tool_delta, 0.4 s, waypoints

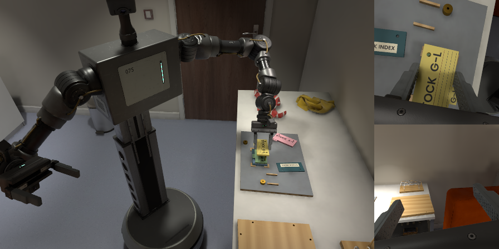R -349 474 414, 93 7 -36, -33 -27 -91, 110. L 300 835 912, -7 89 -45, -99 0 15, 54. Base. Camera 1778, -4 60 80, 100 7 0

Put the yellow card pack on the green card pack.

R499501501500500500500 L497502504498500502490
